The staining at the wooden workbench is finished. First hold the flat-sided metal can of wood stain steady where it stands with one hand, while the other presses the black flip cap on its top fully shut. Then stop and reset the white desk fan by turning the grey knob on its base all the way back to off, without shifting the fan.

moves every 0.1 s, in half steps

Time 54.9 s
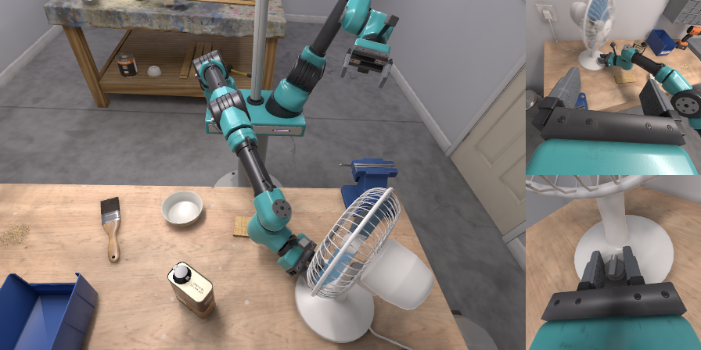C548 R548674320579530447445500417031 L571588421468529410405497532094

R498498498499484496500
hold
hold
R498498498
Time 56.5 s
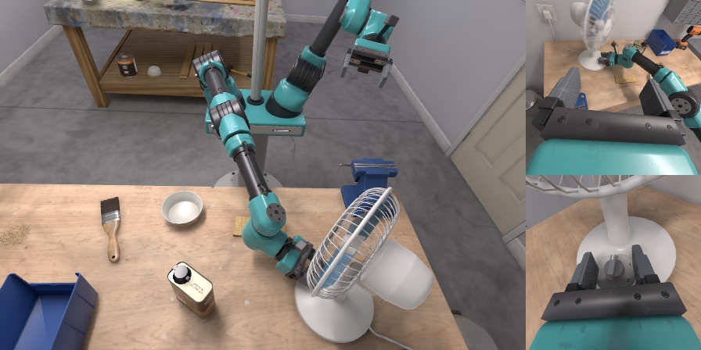C548 R548674319583528452450500413055 L571588421468529410405497532094

R493496505500500502500
R481490510502500502500
R469480518505500503500
R458472528507502505500
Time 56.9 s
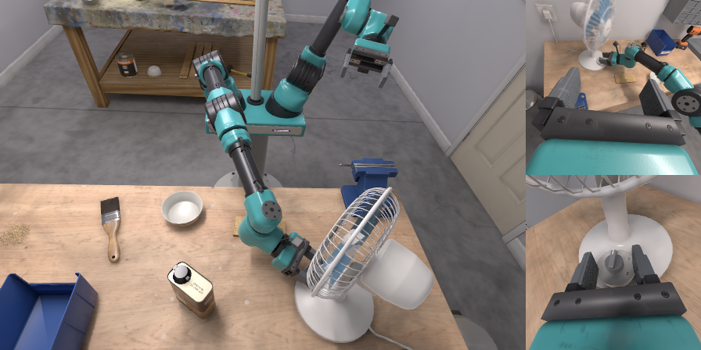C548 R544672322583530453450501413055 L571588421468529410405497532094

R459462540509508504500
R464460547511516504500
R466454559513522506500
R466450569512526510500
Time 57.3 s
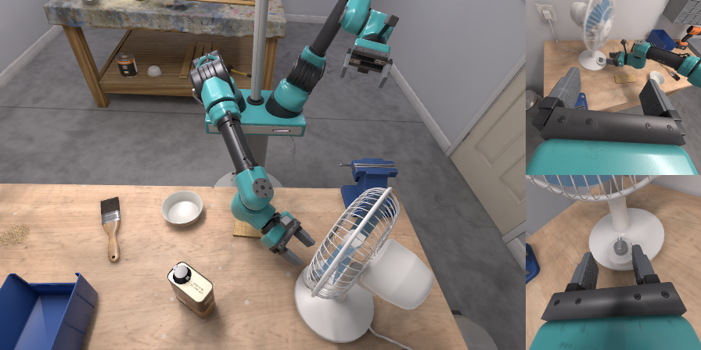C548 R537664330578536448443505418055 L571588421468529410405497532094

R467450573508528513500
R465452576505530513500
R465452576502528512500
R470458569500522510500
